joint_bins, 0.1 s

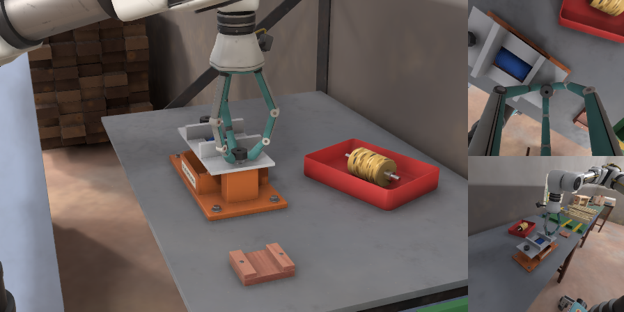R joints 119 34 -104 127 103 -79 168, 482 -45 893, 0 1 -100, 19 -98 -1, 25, tips 0 -19 199, 18 11 199, -16 8 200. Torso joints 248. Camera 270 -1012 1297, 19 90 -38, 98 -21 -2

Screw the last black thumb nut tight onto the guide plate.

125 129 131 128 127 126 88 41 128 128 128 129 128 128 127 128 129 128
